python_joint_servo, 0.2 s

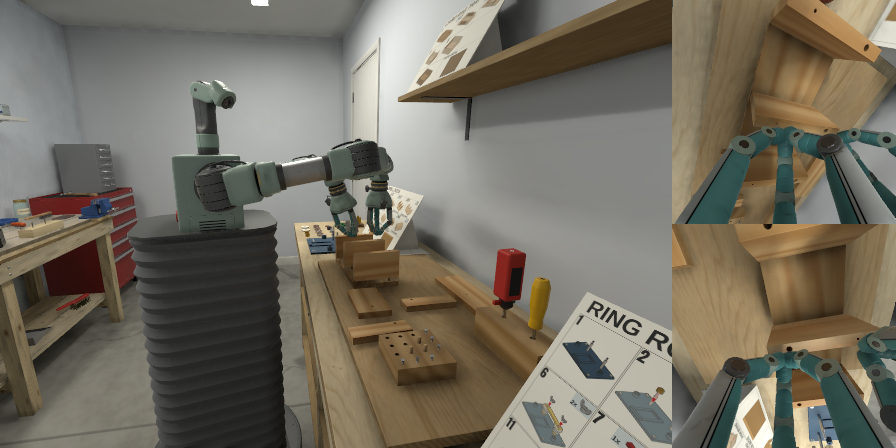R joints 102 16 -103 77 -108 100 75, 571 -74 172, 0 1 -100, -67 74 0, 0, tips 0 -5 144, 5 3 145, -5 3 145. L joints 92 7 -86 105 -144 115 102, 474 -62 174, 31 -4 -95, 71 68 21, 0, tips 0 7 146, 3 -2 146, -6 -2 147. Torso joints 404. Base. Camera 32 -1079 462, 34 91 -22, 94 -35 -1
right.servo_j([1.778, 0.288, -1.795, 1.338, -1.883, 1.748, 1.309])
right.gripper.move(0.000)
right.move_thumb(0.000, -0.005, 0.144)
right.move_index(0.005, 0.003, 0.145)
right.move_middle(-0.005, 0.003, 0.145)
left.servo_j([1.610, 0.114, -1.509, 1.835, -2.505, 1.999, 1.782])
left.gripper.move(0.000)
left.move_thumb(0.000, 0.007, 0.146)
left.move_index(0.003, -0.002, 0.146)
left.move_middle(-0.006, -0.002, 0.147)
torso.move(0.404)
base.move(0.000, 0.000, 0.000)

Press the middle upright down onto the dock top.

right.servo_j([1.777, 0.299, -1.799, 1.348, -1.884, 1.748, 1.307])
right.gripper.move(0.038)
right.move_thumb(0.000, 0.017, 0.127)
right.move_index(-0.024, -0.015, 0.116)
right.move_middle(0.025, -0.014, 0.116)
left.servo_j([1.602, 0.103, -1.507, 1.826, -2.508, 1.994, 1.788])
left.gripper.move(0.010)
left.move_thumb(0.000, -0.005, 0.139)
left.move_index(-0.012, 0.006, 0.136)
left.move_middle(0.011, 0.007, 0.135)
